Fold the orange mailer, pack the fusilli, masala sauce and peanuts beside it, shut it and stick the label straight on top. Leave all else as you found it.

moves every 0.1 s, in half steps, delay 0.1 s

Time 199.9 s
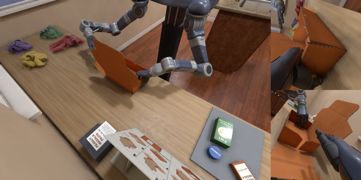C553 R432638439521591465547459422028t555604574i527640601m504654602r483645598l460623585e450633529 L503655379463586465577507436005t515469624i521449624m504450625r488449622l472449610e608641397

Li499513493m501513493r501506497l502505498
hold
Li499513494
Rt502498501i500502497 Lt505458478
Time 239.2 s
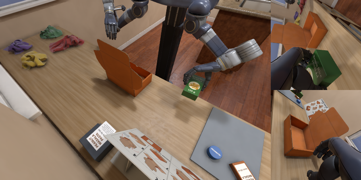C553 R459610453491595471528474408042t515519624i521575625m504575625r487575621l473578609e451629537 L567619352472587459582500443065t515496625i521416626m504416625r488415622l473419609e638621400

L418490573501504502500e481508487
L417490569501504502500e477502480
L417494569e471500473
L416496567501504502500e467496468
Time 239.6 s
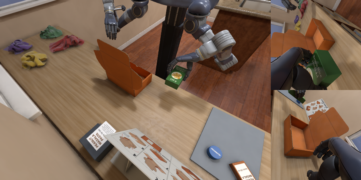C553 R459610453491595471528474408042t515519624i521575625m504575625r487575621l473578609e451629537 L549617368471587460581500441065t515496625i521416626m504416625r488415622l473419609e633622396

L413496566e461490462
L411498565500504500500e453484456
L410500561e444484454
L409504557501504502500e436482455
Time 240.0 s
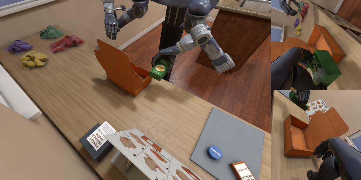C553 R459610453491595471528474408042t515519624i521575625m504575625r487575621l473578609e451629537 L529617382470587460579500439065t515496625i521416626m504416625r488415622l473419609e623619387

L408508553
L406510548
L402512542499502502500
L401516539499504502500
